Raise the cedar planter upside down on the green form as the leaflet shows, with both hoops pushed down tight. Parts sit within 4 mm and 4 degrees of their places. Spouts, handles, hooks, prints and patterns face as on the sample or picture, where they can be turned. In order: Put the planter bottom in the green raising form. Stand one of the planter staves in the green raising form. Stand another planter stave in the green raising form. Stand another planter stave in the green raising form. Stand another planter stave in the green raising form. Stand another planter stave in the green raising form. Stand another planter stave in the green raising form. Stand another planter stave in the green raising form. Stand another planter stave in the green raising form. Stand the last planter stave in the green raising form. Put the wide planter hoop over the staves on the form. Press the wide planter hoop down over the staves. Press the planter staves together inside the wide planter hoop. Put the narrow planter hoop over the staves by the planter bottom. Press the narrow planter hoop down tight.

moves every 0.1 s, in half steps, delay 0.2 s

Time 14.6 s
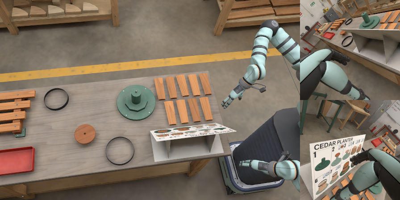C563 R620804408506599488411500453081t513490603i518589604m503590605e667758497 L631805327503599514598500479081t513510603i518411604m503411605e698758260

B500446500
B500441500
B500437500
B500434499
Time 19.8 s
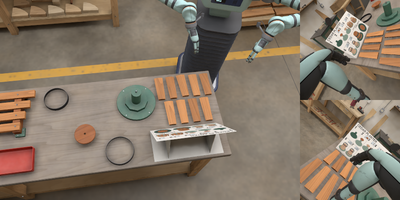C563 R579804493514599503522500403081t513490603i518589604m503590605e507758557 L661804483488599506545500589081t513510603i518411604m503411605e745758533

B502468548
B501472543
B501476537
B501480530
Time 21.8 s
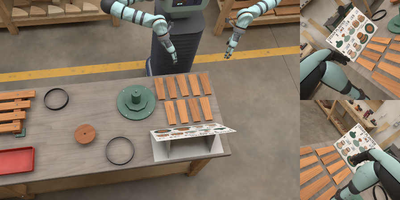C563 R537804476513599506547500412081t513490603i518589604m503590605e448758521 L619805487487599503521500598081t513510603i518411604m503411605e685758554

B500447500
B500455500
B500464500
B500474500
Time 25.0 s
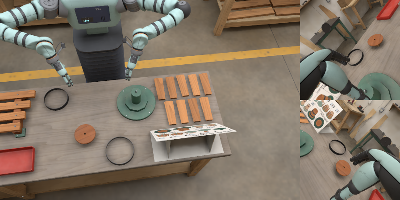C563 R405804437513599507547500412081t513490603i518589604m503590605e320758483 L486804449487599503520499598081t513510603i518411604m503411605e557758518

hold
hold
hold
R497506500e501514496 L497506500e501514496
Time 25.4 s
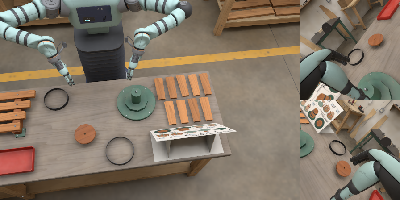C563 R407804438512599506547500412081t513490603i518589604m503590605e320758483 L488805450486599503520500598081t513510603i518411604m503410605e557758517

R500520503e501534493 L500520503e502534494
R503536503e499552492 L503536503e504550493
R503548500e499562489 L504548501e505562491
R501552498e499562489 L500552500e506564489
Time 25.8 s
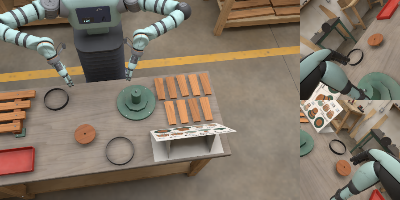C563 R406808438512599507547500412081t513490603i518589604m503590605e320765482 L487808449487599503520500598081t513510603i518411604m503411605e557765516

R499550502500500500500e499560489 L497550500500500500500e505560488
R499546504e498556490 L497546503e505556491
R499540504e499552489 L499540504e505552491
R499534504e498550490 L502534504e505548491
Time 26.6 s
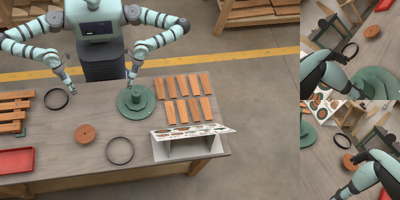C563 R406829437512599507547500412081t513490603i518589604m503590605e318788478 L488829449487599503520499598081t513510603i518411604m503411605e560789513

L498494506
hold
R500500503
hold
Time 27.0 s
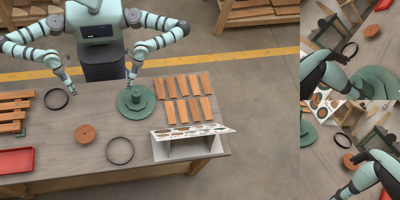C563 R406829438512599507547500412081t513490603i518589604m503590605e318789478 L487829450487599503520500598081t513510603i518411604m503410605e560789513

R499508492500502497500 L489508488500498503500
R498518480502506494500 L472520474499494507500
R495532465505510491500 L456530459500490510500
R494542451505512488500 L445538447500488513500
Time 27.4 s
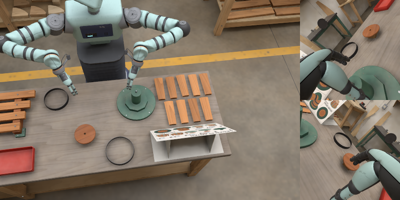C563 R406830436514599507546499411081t513490603i518589604m503590605e318791478 L486831448485599503519500598081t513510603i518411604m503410605e559791509

R492546444504514485500 L439542442499486514500
R493544442506514484500 L438542444499486514500
R496542442504514485500 L440540443499486514500
R496542442504514485500 L440540441499486514500
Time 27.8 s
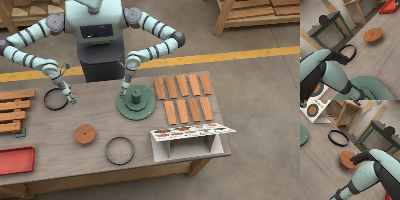C563 R405840425524597509538500407081t513490603i518589604m503590605e319798476 L473840436475597502510500600081t513510603i518411604m503410605e550801494

R497540441504514485500 L443540437499486514500
R497538438503514487500 L444538436499486514500
R498536436503514487500 L447534433499486514500
R499532435503514487500 L449532430499486514500
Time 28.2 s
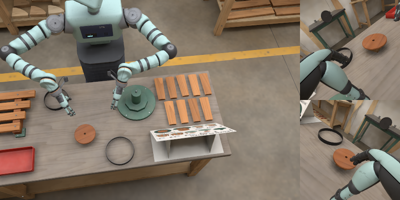C563 R404850411536593510528500404081t513490603i518589604m503590605e322806472 L459849422465594500499500600081t513510603i518411604m503410605e537811483

R501528433503514487500 L452530427497486516500
R502524432503512487500 L455526422497486516500
R503518430502510488500 L461520419499488514500
R503514433502510491500 L465516417498488512500
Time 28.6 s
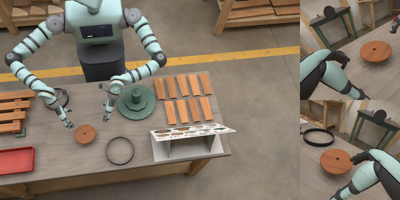C563 R404857396546588510518501402081t513490603i518589604m503590605e328814468 L447857406455589496489499599081t513510603i518411604m503410605e522819475

R504508444501510493500 L474512427497488510500
R506502458499508494500 L483506442496492507500
R505496478500504497500 L492498465498494506500
R504494495
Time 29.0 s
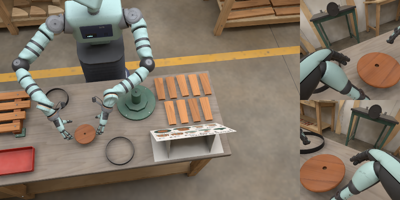C563 R404861382552585508512502401081t513490603i518589604m503590605e336818463 L440861388448585493482497598081t513510603i518411604m503410605e506821471

hold
R503496503 L503496503498500499500
hold
L500498503
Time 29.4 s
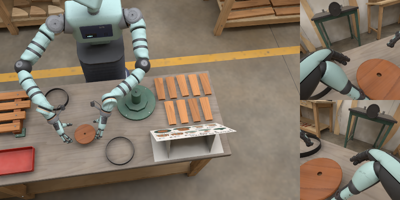C563 R404861380553584508511502401081t513490603i518589604m503590605e337818462 L439860385447584491480498598081t513510603i518411604m503410605e504821470

R505508504 L497510503
R509522505 L496524505
R512532505 L495534503
R512536505 L494536501
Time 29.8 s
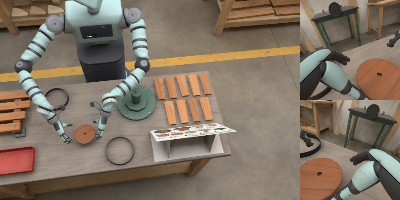C563 R405862380553584508511502401081t513490603i518589604m503590605e338820462 L438863385447585491480498598081t513510603i518411604m503410605e503822471

R513534506 L493534502
R512528505 L493528502
R513516506 L487516503
R519504508 L483504502
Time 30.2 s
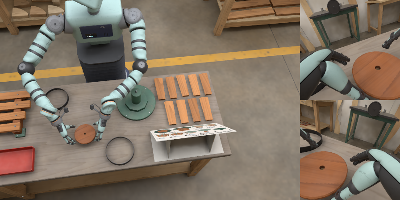C563 R407871380553584508511502401081t513490603i518589604m503590605e341824462 L436871385447585491480498598081t513510603i518411604m503410605e499826471

R521498507 L482498500
R521494507 L484494500
R516478506 L487478503
R511452506e499472492 L495454503
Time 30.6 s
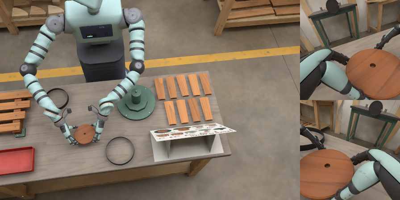C563 R411872381553585507511502401081t512489603i517590604m503590605e343825461 L433873384448585491480498598081t511512603i517410604m503410605e495826471

R512434510t503503501i502497501 L504434511t504497501i502503501e522470492
R520428519t504504502i502496502 L512426520t505496502e538466495
R538430536t505504502 L529432537t505495502i502504502
R554438554t505505502i502495502 L548438555t505495502i502505502
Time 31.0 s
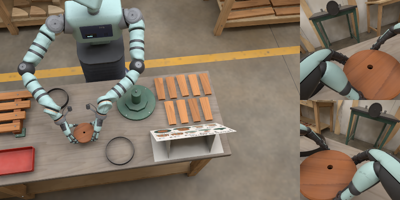C563 R413863382553585507510502401081t510487602i516592603m503590605e340818460 L433863385448585491480498598081t510513602i517408603m503410605e501821470

R565444566t506505502i503493503 L559444564t506495502
R569448570t506506502 L561450568t506495502i502506502
R571452568t506506502i503492503 L562454569t506494502i502507502
R571454568t506507503i502492503 L563454568t506493503i502507503
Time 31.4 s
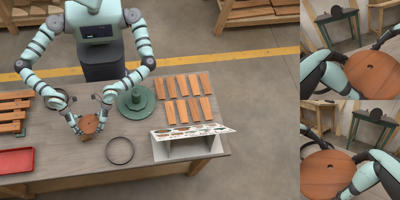C563 R424850393553585507510502401081t511487602i517592603m503590605e340812459 L444851396448585490479499598081t511513602i517408603m503410605e521817474

R572458570t506508503i502492503 L565460569t506492503
R577462571i502491503 L568464569t506492503i502508503e575472551
R581466569t506509503 L572468567t507491503e572472557
R583472569t506510503i501491503 L573472565i502509503e570474563
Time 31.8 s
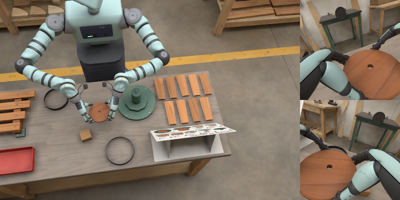C563 R438842407553585507510502401081t512486602i518591603m503590605e345808456 L459842410448585490480499598081t511513602i517409603m503410605e539812484

R585480567 L574480564t507491503
R586482565t506511503i501490503 L576484562t507490503
R586486563500500497500i502489504 L577488561i502510503
R589492562t507511504 L577492561500502500500t506489503
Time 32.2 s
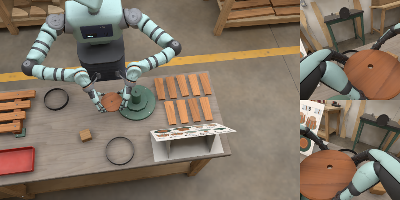C563 R456837420553585507510502401081t512487602i518592603m503590605e358806452 L477837423447585490480499598081t512513602i518409603m503410605e554806500

R589496562t507512504i502488504 L578496559
R587498561 L578498559t507489503i502511503
R578498553t507513504i502487504 L567498550
R563498544t507514504 L552498540t507488504i502512504
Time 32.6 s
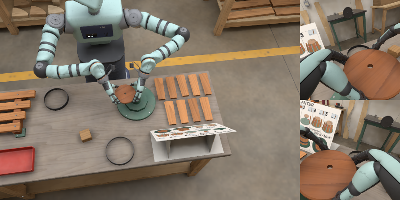C563 R475836432553584507510502401081t512487602i518591603m503590605e377805450 L496836435447584490480499598081t512513602i518409603m503410605e564799521

R538498529 L528498526t507487504
Rt507515504i501487504
Rt507515504 Lt508486504i502512503
Ri502486504 Li502512503
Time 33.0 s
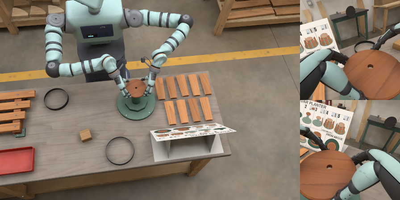C563 R486836439553584507510502401081t513487602i518591604m503590605e386805450 L507836442447584490480499598081t512513602i517410604m503410605e566794531

Rt507516504 Lt508485504i502513503
R505498507 Lt508485504
R504510508t508517504i502485504 L493510505
R501528508501500498500 L489528507501500498500t509484504i502515504
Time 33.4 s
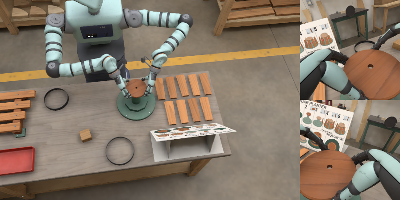C563 R486836439553584507510502401081t512487602i517591603m503590605e386805450 L506837442447585491480499598081t512512603i518409603m503410605e566794531

R501536506t508517504i502484505 L488534505i502516504
R500534503i502483505 L490532502i502517504
R502530504e503516503 L490530502t509484504
R503528505t508518505i502483505 L490528502
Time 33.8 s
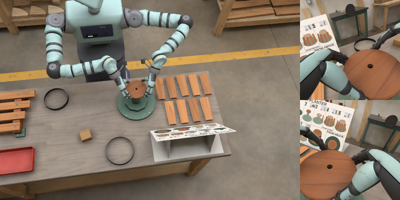C563 R485842439554584507510502401081t512488603i518591603m503590605e385810451 L506843443448585491480498598081t512512603i518409603m503410605e566797530

R501518506 L495518503t509483504
R496506505t509519505i502482505 L499506504
R487500503t508520505 L508500506t508482504i502517504
R477498502 L518496507
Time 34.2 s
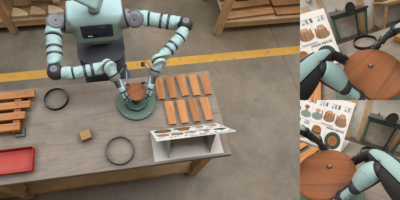C563 R485848439554584507510502401081t513487603i518590604m503590605e384812451 L506848443448585491480498598081t514512603i518410603m503410605e567799530

R473484501 L519482508
R474464500t504512502i500489502 L519462508t504489502
R471442497499500502500t502506501i500494501 L525442508t502495501i500506501
R463426495500500503500t500500499i500501500 L532428508t499501500i500502500
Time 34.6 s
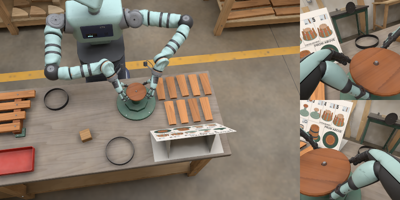C563 R480846439554584507510502401070t518501606i519578607m503590605e379810450 L511846444448585491480498598071t518500606i520422607m503410605e567794534

R464430496500500503500t495488498i499511498 L529430508t495511498i498490498
R471446497t494485497i499513497 L522446508t494513497i498486497
R483466499i499510497 L513468503t495511497
Rt497493498i500506498 L504486501i499493498
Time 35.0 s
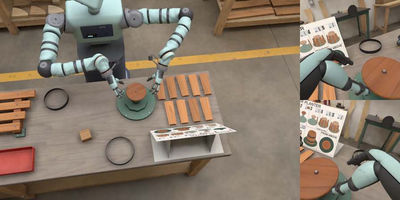C563 R474832438553585507510502401074t517499606i519581607m503590605e373801450 L518832445448585491480498598074t517502606i519420606m503410605e566786540

R497496500i500503499
hold
hold
hold
